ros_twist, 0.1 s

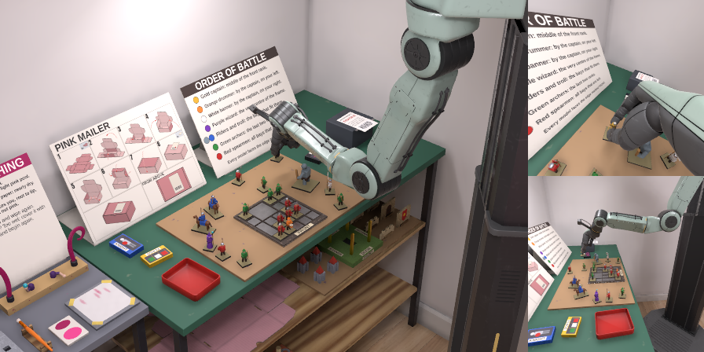R 444 -514 122, 33 -21 -92, -49 -87 2, 0, tips 19 43 148, 22 70 150, 8 53 77, -13 50 69. Base. Camera 287 1518 1370, 8 -83 -55, -100 -9 -1

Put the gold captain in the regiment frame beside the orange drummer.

twist: {linear: {x: -0.026, y: 0.084, z: 0.003}, angular: {x: -0.04, y: 0.03, z: 1.04}}
gripper: {position: 0.000}
thumb: {thumb_x: 0.000, thumb_y: 0.000, thumb_z: 0.000}
index: {index_x: 0.000, index_y: 0.000, index_z: 0.000}
middle: {middle_x: 0.000, middle_y: 0.005, middle_z: -0.010}
ring: {ring_x: 0.000, ring_y: 0.009, ring_z: -0.003}
cmd_vel: {linear: {x: 0.000, y: 0.000}, angular: {z: 0.00}}
